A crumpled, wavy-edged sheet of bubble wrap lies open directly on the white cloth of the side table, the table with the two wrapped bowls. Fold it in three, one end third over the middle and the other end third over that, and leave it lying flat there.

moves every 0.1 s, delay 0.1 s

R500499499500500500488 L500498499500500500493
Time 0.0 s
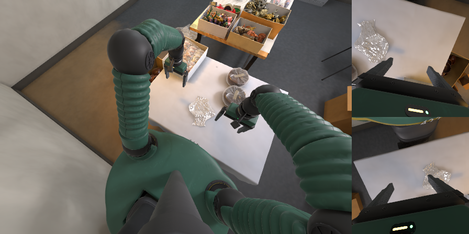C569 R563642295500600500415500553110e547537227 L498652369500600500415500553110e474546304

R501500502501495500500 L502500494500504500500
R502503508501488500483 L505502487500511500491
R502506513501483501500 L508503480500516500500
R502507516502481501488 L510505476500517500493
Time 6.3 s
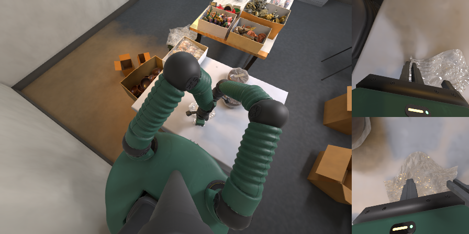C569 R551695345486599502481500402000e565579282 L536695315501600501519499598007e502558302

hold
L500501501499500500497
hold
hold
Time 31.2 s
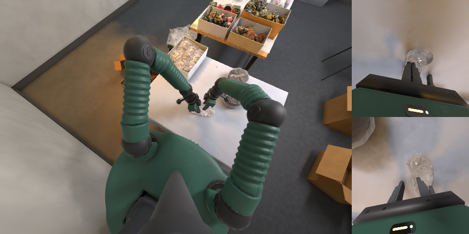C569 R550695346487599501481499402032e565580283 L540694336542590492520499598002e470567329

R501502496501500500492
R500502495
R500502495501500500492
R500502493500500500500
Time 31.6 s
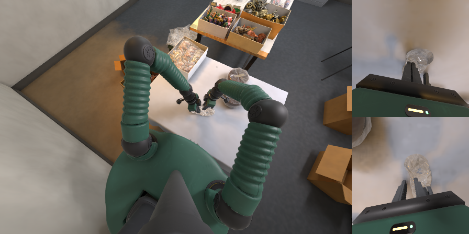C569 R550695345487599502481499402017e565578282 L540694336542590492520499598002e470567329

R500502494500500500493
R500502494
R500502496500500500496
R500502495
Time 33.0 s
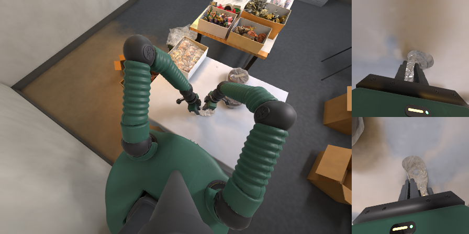C569 R550694342478598503481499402003e573578278 L539691334539592493519500598024e473561324

R501501498503500515500 L497472506502500509500
R501501498503500514500 L498470516502500511508
R500501498502500509500 L501476528502500512500
R500502498 L503488536502500512500
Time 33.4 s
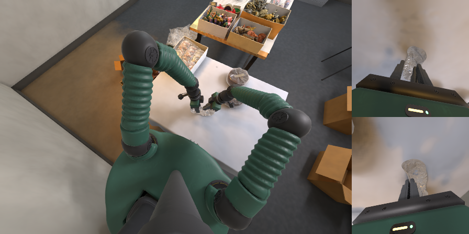C569 R550694342460591508481500402003e584583275 L537680339526596495519500598040e477554315

L503502540502500512500
L502511538503500511500
L501509524502500507500
hold
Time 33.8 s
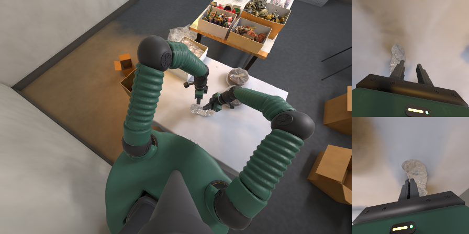C569 R549694342459591508481500402003e584583275 L538681354510599498519500598040e486561319

L500500501
L500500499501500500500
hold
L500499499
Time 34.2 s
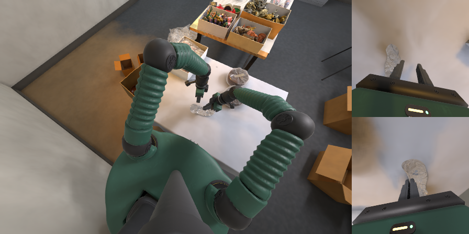C569 R550694342459591508481500402003e584583275 L538682355509600498519500598040e487562319

L500498498500500500492
L499495490501500502500
L498494481501500504492
L499497477501500504492
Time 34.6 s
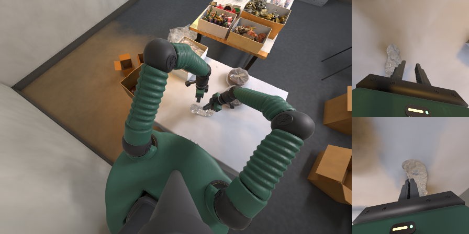C569 R550694342459591508481500402003e584583275 L538681352507600499519499598028e488559316

L500502478500500503492
L499509485500500502492
L498514492500500502492
L499517497500500502493
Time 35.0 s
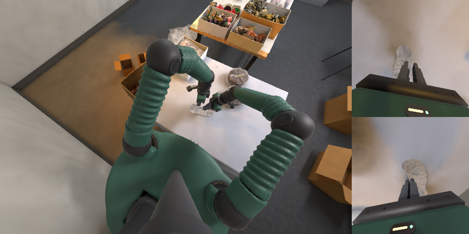C569 R549694342458591508481500402003e584583275 L538683345503600500519500598012e491559314

L500517499500500501495
L501517501500500500497
L500516502500500500497
L500513502
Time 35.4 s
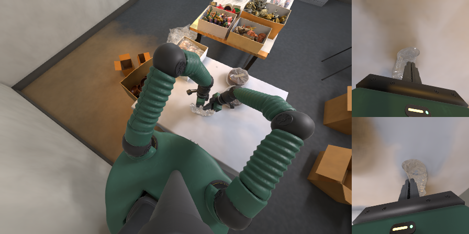C569 R549694342458591508481500402003e584583275 L538691345502600500519500598000e494564317

L500510501
L500507500
L500504500
L500502500
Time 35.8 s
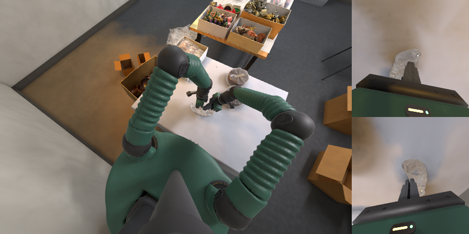C569 R549694342459591508481500402003e584583275 L538695346502600499519500598000e496566318

hold
hold
L500497500
L499492500
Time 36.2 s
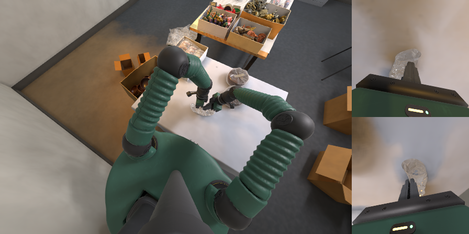C569 R549694342459591508481500402003e584583275 L538695346501600500519500598000e496566318

L498484502
L497477504
L494476507
L493479509501500501500
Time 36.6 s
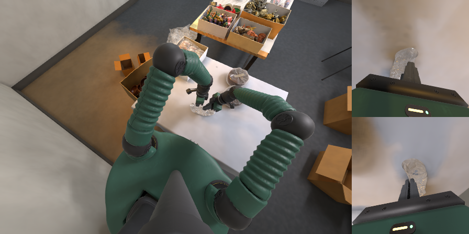C569 R549694342458591508481500402003e584583275 L537688347502600500519500598000e493563317

L495487506
L498495502500500501500
hold
hold
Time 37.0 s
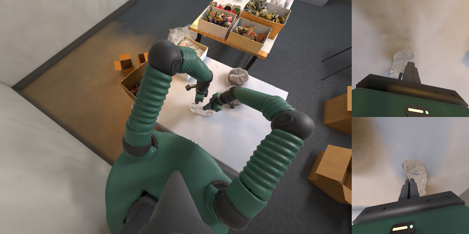C569 R549694342458591508481500402003e584583275 L535684349500600500519500598000e490560316

hold
hold
L499507498
L497516497
L497520498
